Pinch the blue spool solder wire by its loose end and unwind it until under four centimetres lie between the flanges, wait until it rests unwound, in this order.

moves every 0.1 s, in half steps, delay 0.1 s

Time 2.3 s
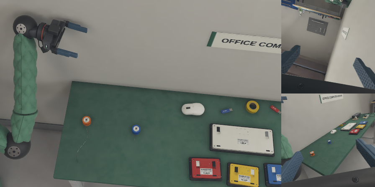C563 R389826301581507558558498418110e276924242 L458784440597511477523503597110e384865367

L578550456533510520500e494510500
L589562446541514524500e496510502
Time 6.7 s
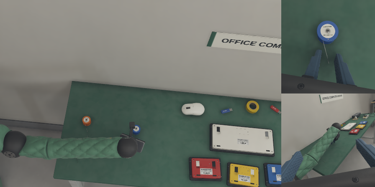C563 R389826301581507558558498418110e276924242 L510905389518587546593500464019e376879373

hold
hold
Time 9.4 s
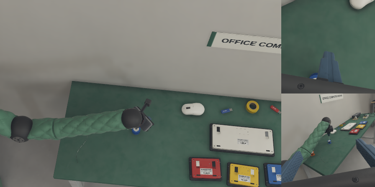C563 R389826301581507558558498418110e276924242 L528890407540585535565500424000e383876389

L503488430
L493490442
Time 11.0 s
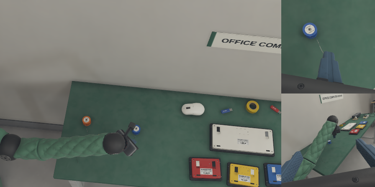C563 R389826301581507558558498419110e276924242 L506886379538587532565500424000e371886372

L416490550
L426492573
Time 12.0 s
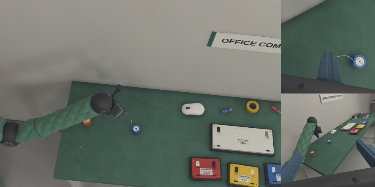C563 R389826301581507558558498418110e276924242 L496882422536588531565500424000e366898391

L598486539502500496500
L602488513502500494500
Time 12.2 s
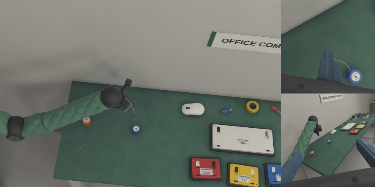C563 R389826301581507558558498418110e277924242 L506881428537587532565501424000e372891395

L604486493504500492500
L602488469506500492500
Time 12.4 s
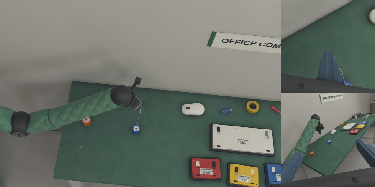C563 R389826301581507558558498418110e277924242 L518881429538587533565500424000e379884398

L590486450506500492500
L581486430
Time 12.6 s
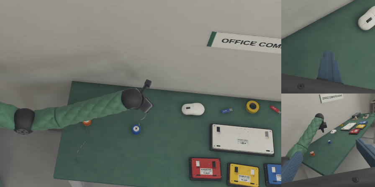C563 R389826301581507558558498418110e277924242 L528880425539585535565501424000e385875398

L568486417502502494500
L551488400502502494500
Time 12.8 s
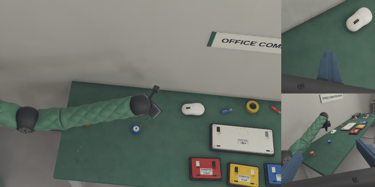C563 R389826301581507558558498418110e277924242 L537879418540584536565501424000e390866396

L533488393
L513488391
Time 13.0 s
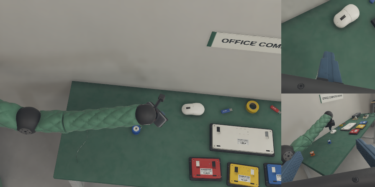C563 R389826301581507558558498418110e276924242 L542878407542583537565501424000e394858392

L493488392
L473490395
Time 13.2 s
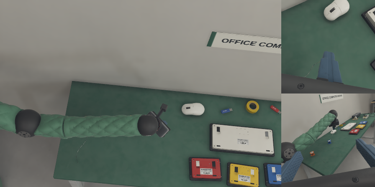C563 R389826301581507558558498418110e276924242 L543878396542583537565500424000e395853387

L459490400498500500500
L444496405498500502500
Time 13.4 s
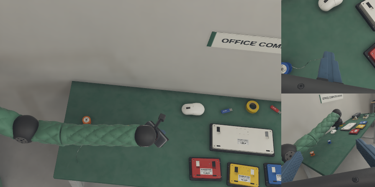C563 R389826301581507558558498418110e276924242 L540877385543583536565500424000e393854381

L434504413498500504500
L428516424496500504500
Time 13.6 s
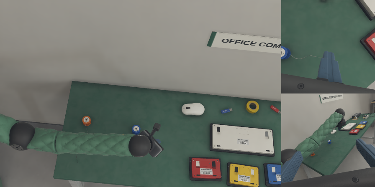C563 R389826301581507558558498418110e276924242 L534877374542583536565500424000e390858375

L423524432496500504500
L413534442496500506500
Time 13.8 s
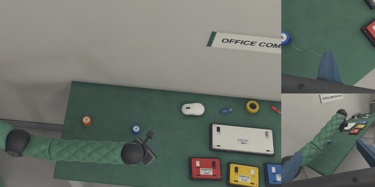C563 R389826301581507558558498418110e276924242 L526879366541585534565499424000e385865370

L410538456496500506500
L403544471496500506500
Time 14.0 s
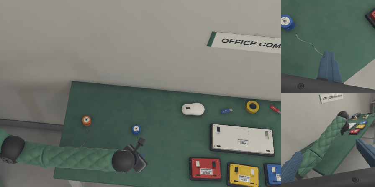C563 R389826301581507558558498418110e276924242 L517883360539586533565499424000e378873365

L401544483
L402544501500500504500
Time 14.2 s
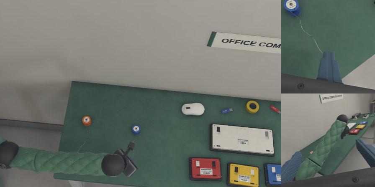C563 R389826301581507558558498418110e277924242 L506888357538587532565499424000e370882362

L399544515
L402542535
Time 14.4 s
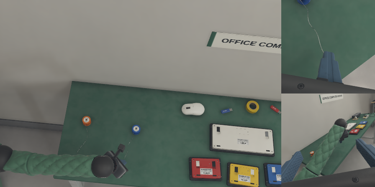C563 R389826301581507558558498419110e277924242 L496892357537587531564500424000e362890360

L410538548
L419534560
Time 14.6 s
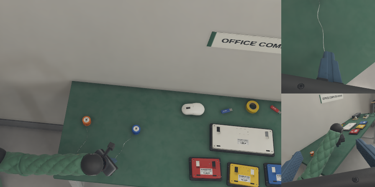C563 R389826301581507558558498419110e277924242 L485897361537587531564500424000e353899360

L427528569
L445516565
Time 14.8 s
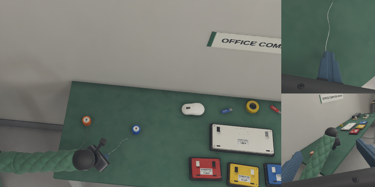C563 R389826301581507558558498419110e277924242 L477900367537587531564500424000e345906362

L459508558
L474504543500498500500
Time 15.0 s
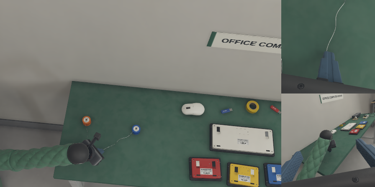C563 R389826301581507558558498418110e277924242 L472902374537587531564500424000e340910365

L485502529
hold
